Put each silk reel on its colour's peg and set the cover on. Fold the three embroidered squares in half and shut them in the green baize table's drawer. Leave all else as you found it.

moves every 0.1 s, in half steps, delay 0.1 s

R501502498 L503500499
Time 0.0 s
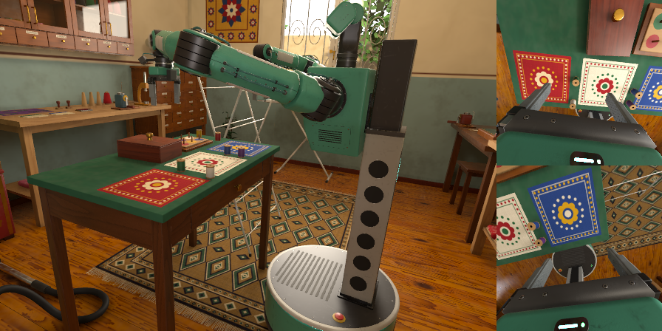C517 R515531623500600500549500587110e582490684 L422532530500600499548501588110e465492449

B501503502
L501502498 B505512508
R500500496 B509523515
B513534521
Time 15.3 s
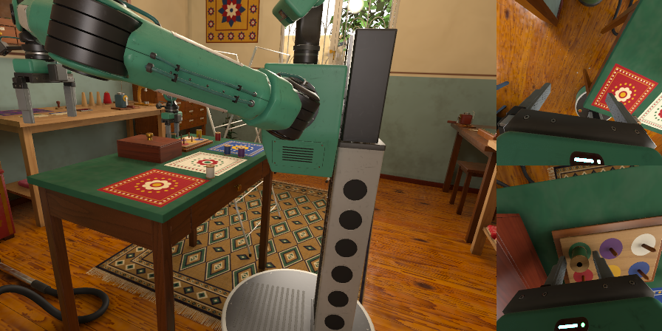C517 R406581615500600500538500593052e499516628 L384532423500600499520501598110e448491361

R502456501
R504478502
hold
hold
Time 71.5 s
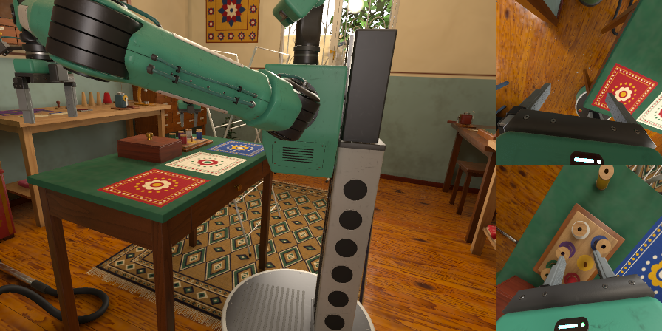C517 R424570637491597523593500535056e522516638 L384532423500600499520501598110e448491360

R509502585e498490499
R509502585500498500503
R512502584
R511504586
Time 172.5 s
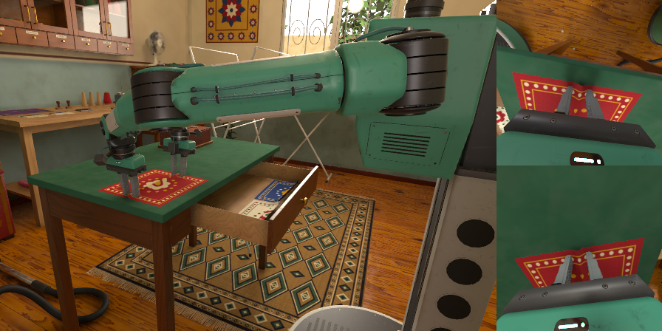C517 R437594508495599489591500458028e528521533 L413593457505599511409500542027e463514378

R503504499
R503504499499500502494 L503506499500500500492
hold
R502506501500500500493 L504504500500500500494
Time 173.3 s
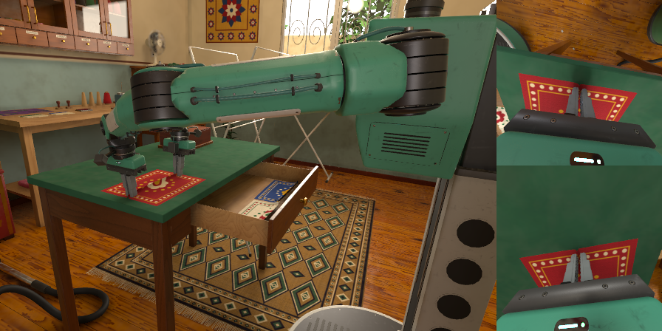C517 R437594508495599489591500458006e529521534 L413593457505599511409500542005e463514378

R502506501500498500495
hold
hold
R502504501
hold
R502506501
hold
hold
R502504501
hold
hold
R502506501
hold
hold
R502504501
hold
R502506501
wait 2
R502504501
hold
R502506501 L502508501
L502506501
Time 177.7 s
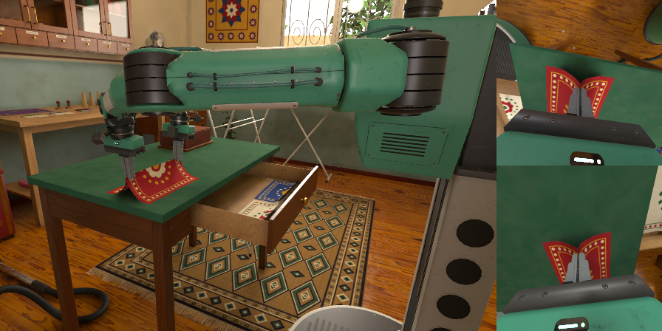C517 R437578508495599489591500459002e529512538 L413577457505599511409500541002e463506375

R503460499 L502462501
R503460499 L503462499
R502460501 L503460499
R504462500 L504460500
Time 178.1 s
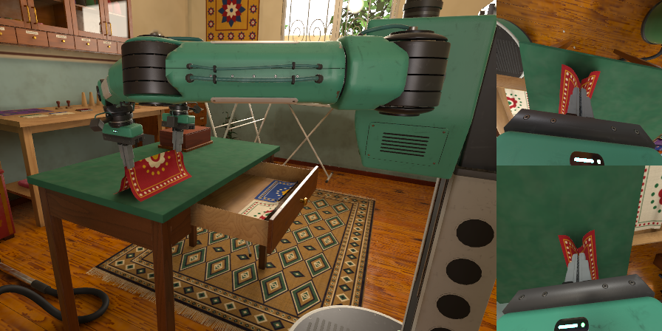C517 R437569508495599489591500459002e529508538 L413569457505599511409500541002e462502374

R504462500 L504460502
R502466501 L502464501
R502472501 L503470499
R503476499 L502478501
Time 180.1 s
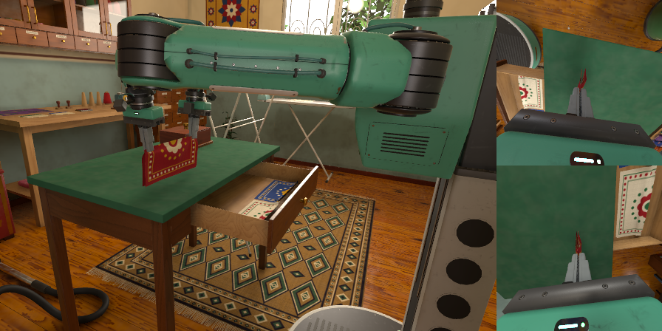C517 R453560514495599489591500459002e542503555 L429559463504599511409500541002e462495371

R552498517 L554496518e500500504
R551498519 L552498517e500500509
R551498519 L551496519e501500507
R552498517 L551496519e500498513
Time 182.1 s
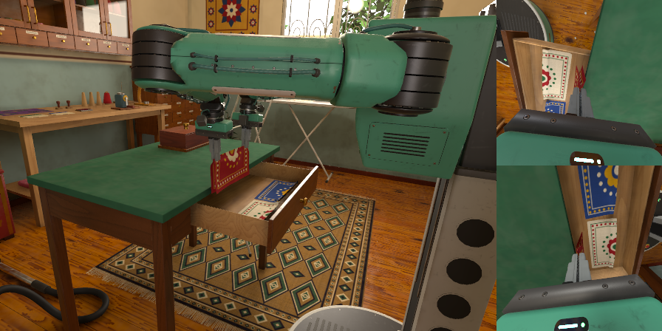C517 R498574530495599489591500459002e581508580 L474573480504599511409500541002e463500383

R499550497e494526495 L500550500e499526506
R501548498 L501550498e502528510
R500544500 L498544499
R498536499 L498536499
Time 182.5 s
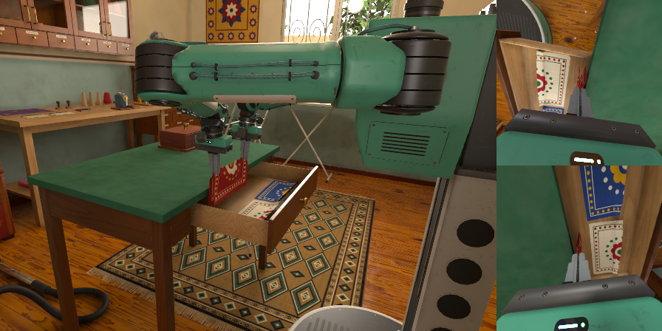C517 R497585531495599489591500459002e580513580 L473584480504599511409500541002e463505385

R499532497 L502534496
R504532497 L504532496
R509532495 L507532495
R513528491 L512528493
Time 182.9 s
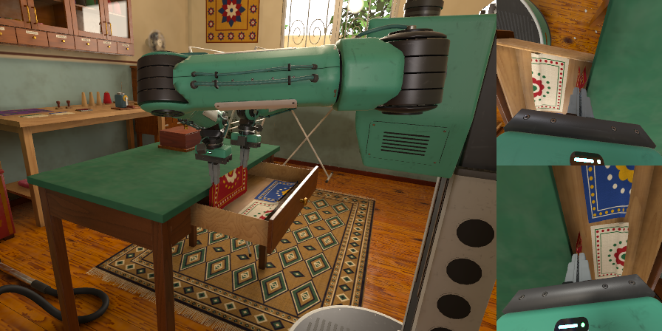C517 R498593530495599489591500459002e580516579 L474592480504599511409500541002e464509385

R519522489 L518522491
R523516489 L523516489
R526512488 L527512486
R527510486 L527512486
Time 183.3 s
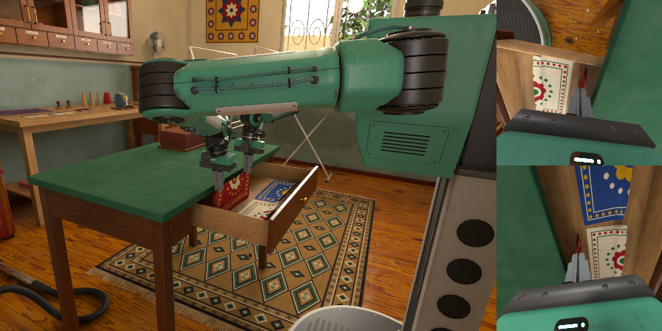C517 R502597528495599489591500459002e582518579 L478596478504599511409499541002e464512384

R527512486 L527512486
R527512486 L528512485
R528514485 L528514485
R530516484 L529516486
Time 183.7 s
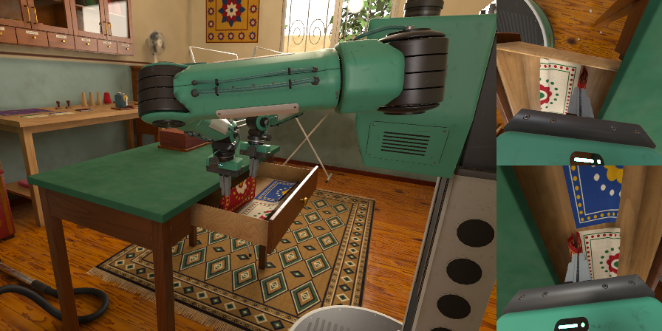C517 R508600525495599489591500459002e585520580 L484599475504599511409499541002e464513383

R529518486 L529518486
R529518486 L529518486
R528520485 L528520485
R527522486 L527522486e502512501
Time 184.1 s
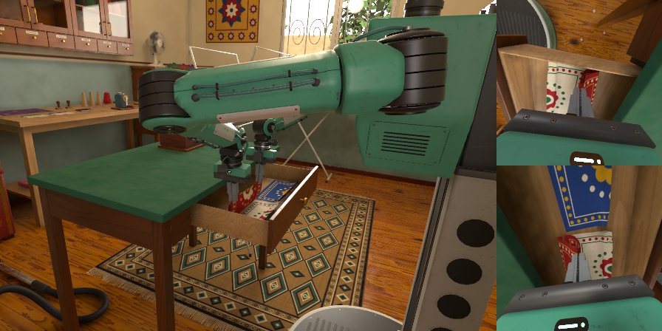C517 R515605522495599489591500459002e588522580 L491604472504599511409499541002e464516383

R524524487 L524526487e502514501
R524528487e503508499 L524528487e503516504
R523530489 L524528487
R521528488 L521528488
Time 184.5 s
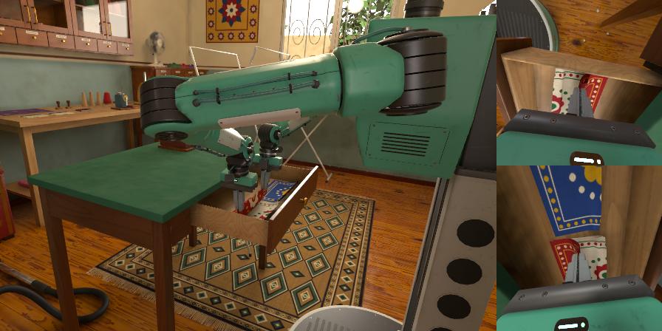C517 R520611520495599489591500459002e590524580 L496610470504599511409499541002e465519383

R521528490 L521530490
R518528491 L518528491
R515528492 L515528492
R512524493 L512524493
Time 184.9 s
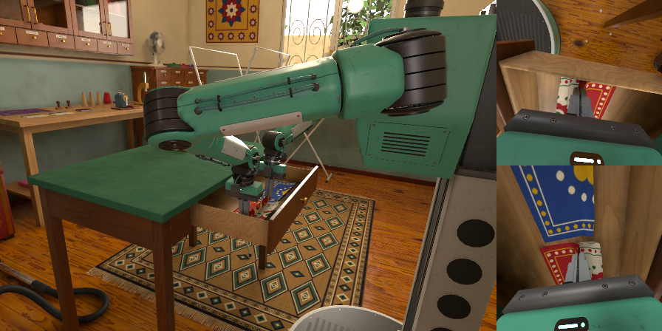C517 R524618518495599489591500459002e591528580 L500617468504599511409499542002e466524384

R510518494 L510518494
R507512495 L507514495
R506508496 L506510496
R504504497
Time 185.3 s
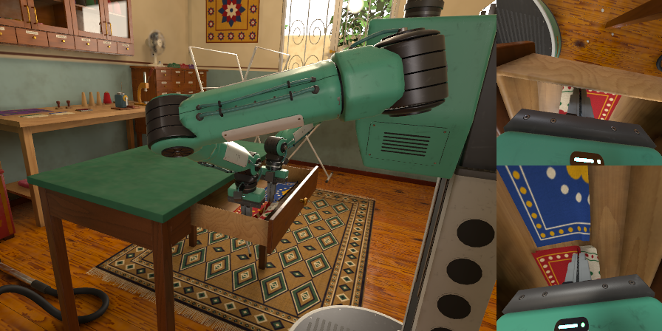C517 R525622518495599489591500459002e591529579 L501621467504599511409499541002e467527384

hold
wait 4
R499498497 L499500497
hold
hold
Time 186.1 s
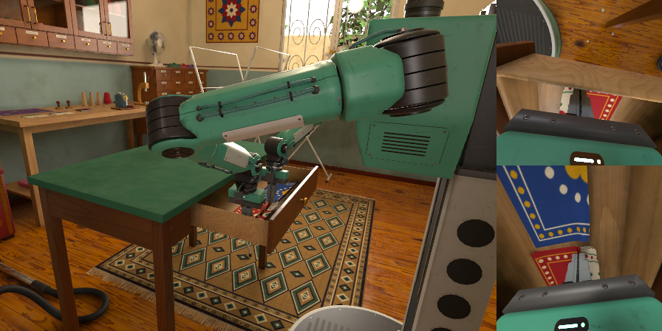C517 R525622517495599489591500459002e591530579 L501621467504599511409499542002e467527384

hold
R501498498500500500512 L501498498500500500512
hold
hold
hold
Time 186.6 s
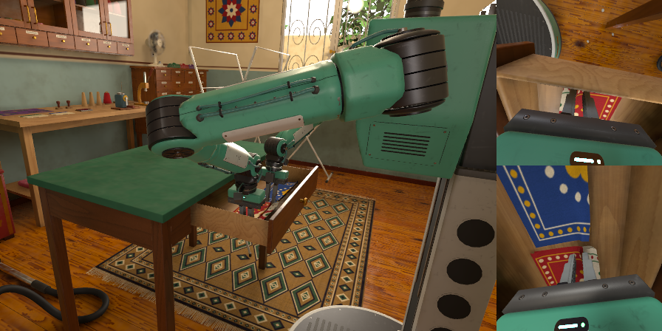C517 R525622517495599489591500459014e591530579 L501621467504599511409499542014e467527384

R501498498500500500510 L501498498500500500510
hold
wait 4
R501496498 L501496498
R501484498e496486498 L501484498e500484500
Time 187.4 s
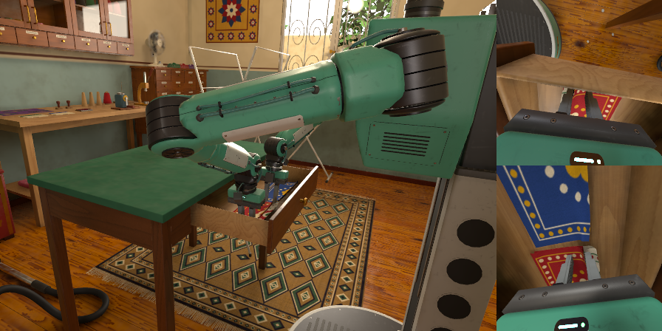C517 R525622517496599489591500459024e591530579 L501621467504599510409500542024e467527384

R501470498e496470498 L501470498e500470500
R501458498e498458499 L501458498e500460500
R501448498e497454501 L501450498e498454499
R501446498e499454502 L501446498e498452499
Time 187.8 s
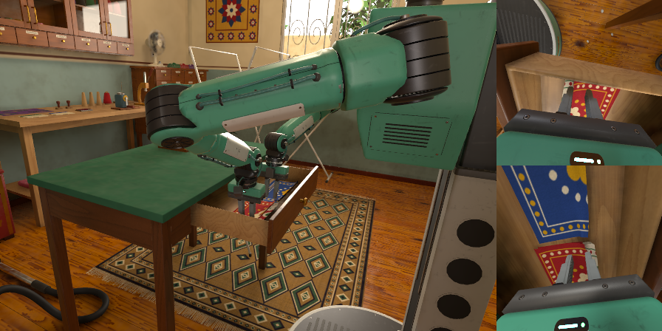C517 R525614517495599489591500459024e591521579 L501614467504599511409499542024e466518384

R501452498e500458500 L501450498e498456499
R501456498e498460499 L501458498e500460500
R501460498e498460499 L501462498e500462500
R501460498e498460499 L501460498e500462500
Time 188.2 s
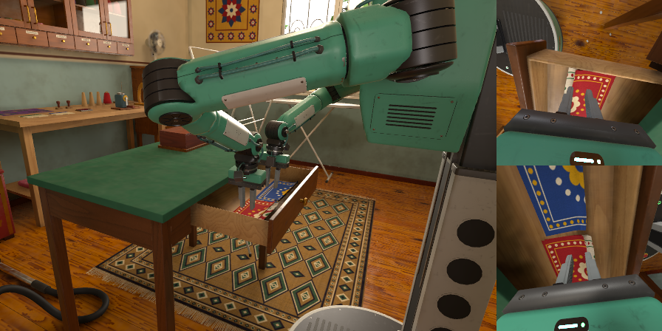C517 R525604517495599489591500459024e591511579 L501603467504599511409499541024e466508384

R501456498e498458499 L501456498e500458500
R501456498e498458499 L501456498e500458500
R501460498e496460498 L501460498e500460500
R501470498e495464497 L501470498e502466501
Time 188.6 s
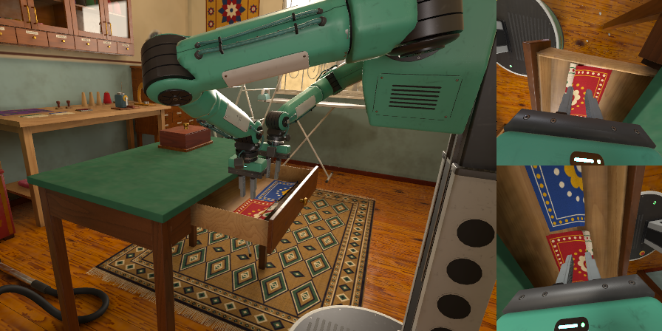C517 R525595518495599489591500459024e591502579 L501594467504599511409499541024e466499384

R501484498e496480498 L501484498e502480501
Re498494499 Le500494500
hold
hold
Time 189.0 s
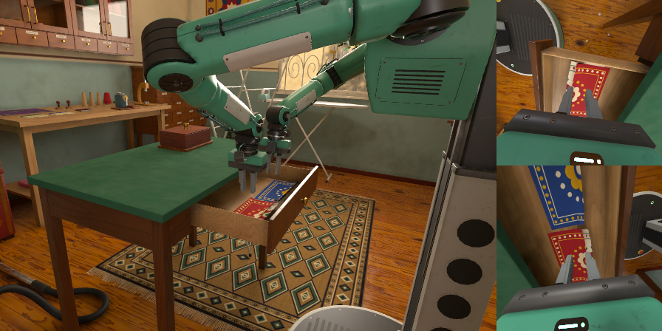C517 R525592518495599489591500459024e591499579 L501591467504599510409500542024e467497384

hold
R514496494502500501500 L501492494502500501505
R527496491504500500495 L499488488502500501513
R540498486507500499500 L497482483
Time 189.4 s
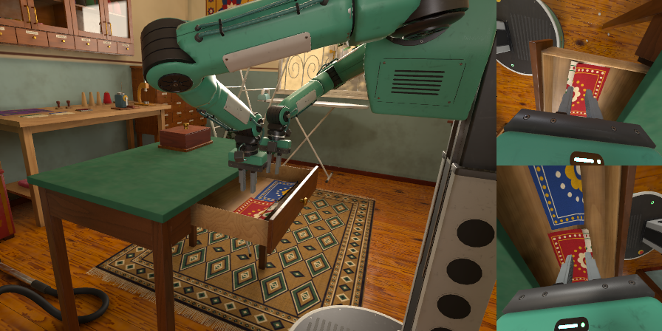C517 R527592517495599490591500459024e592499579 L501590467504599511409499542035e466496382

R548500484510502498495 L495478478500500500511
R556500481511502496500 L495476475
R564500478513500497496 L494472472500500500510
R569500478513500497500 L492472471
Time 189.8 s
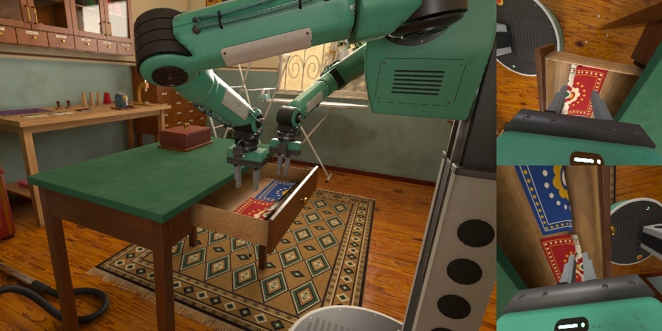C517 R538592514497600497591502458010e595501580 L499586462504599511409499541056e465492377

R567498477513500497500e509510500 L494472472500500500511
R567500477513500497500e505512498 L494472472
R566500479513500497490e504514496 L492472471500500500511
R566504479513500497500e502520492 L494472472
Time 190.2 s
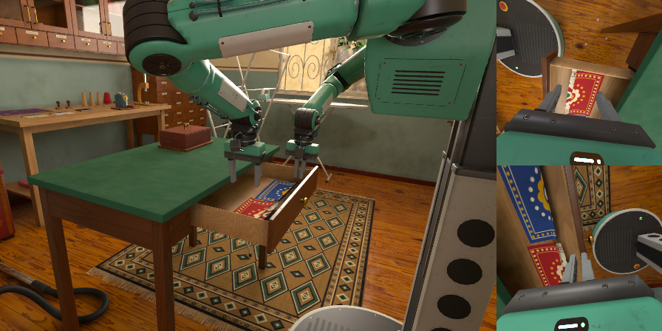C517 R553593509499600507591504458000e598504579 L498580456504599511409499541078e464488370

R563512480513500497500 L494472472498500499510
R545534486508500497500 L494472472
R525554490 L492472471500500500511
R510564494 L494474472
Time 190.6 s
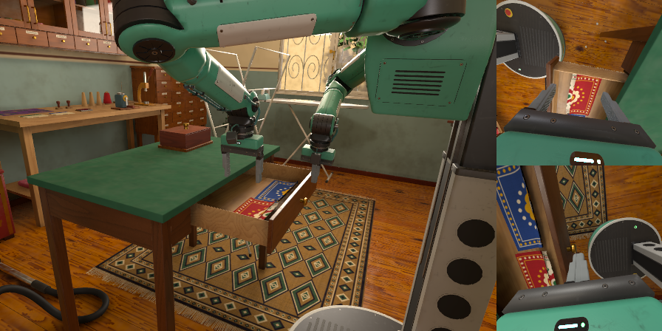C517 R564598506500599514591505459000e598511576 L496574450504599511409499542099e464483362

R504566497 L493474474500500500506e500476473
R501556498 L495476478
R500544500 L498480481500500500503
R503530499 L498486486
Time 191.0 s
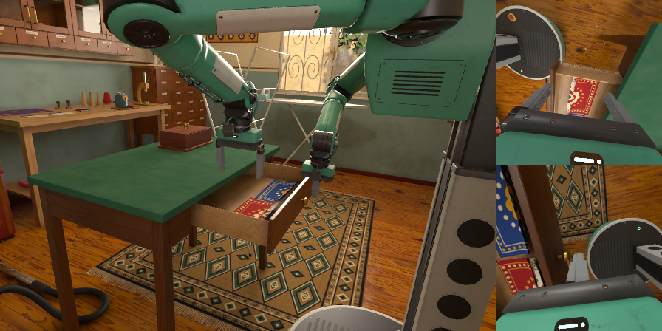C517 R565612506501599514591505459000e597517573 L494568445504599511409499541110e464479357

R501518498e491504496 L498492490
R500508500 L500494496
hold
hold
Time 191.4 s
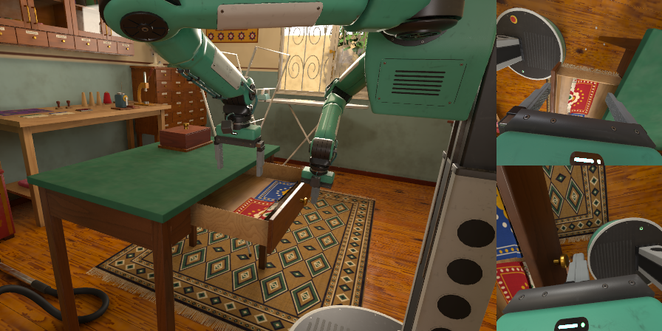C517 R565616506501599514591505459000e596518573 L494567443504599511409499541110e464478355

hold
hold
R492500498
R481504497
R479502501
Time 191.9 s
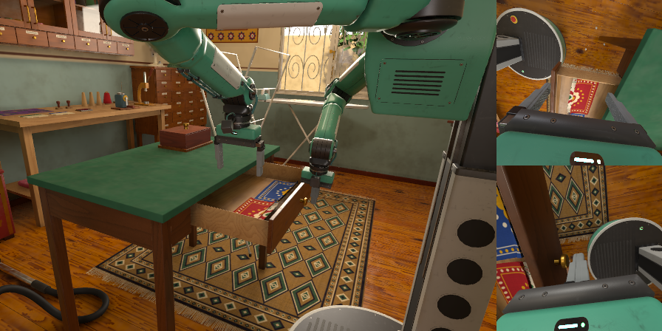C517 R564616506501599514591505459000e595518572 L494567443504599511409499541110e464478355

R482500505502500501500
R483498507503500504500
R478498509502500505500
R466498514503500508500
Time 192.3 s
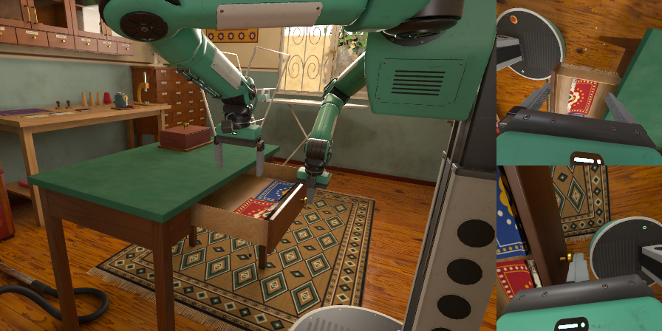C517 R561616506500599515591506458000e594518572 L494567443504599511409499541110e464478355

R457498519504500511500
R451498523505500512500
R448498524507500512500
R446500524506500514500
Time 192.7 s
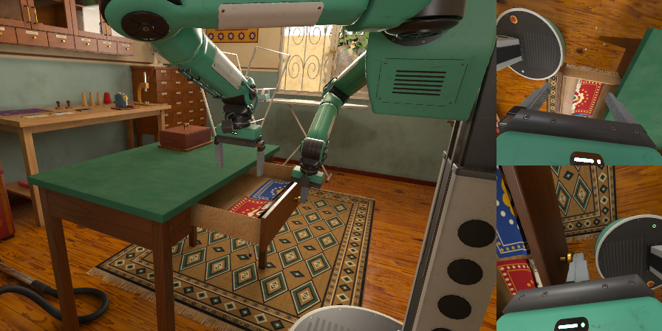C517 R553617510495598517590511459000e592517572 L494567443504599511409499541110e464478355

R443500525506500514500
R443498525506500514500e481494497
R441498524506500514500
R441498524506500514500
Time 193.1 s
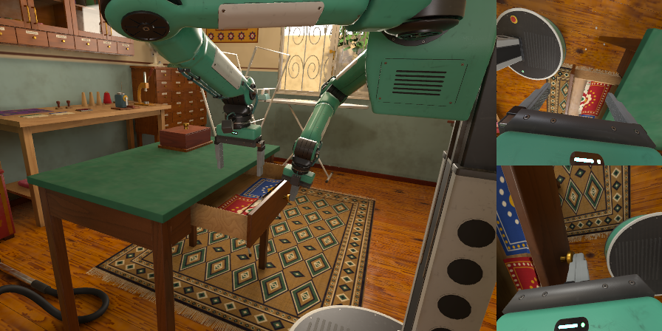C517 R543617515487597521589520459000e589516572 L494567443504599511409499541110e464478355

R444498524506500514500
R444498524505500513500
R442498523505500513500
R441498524505500516500
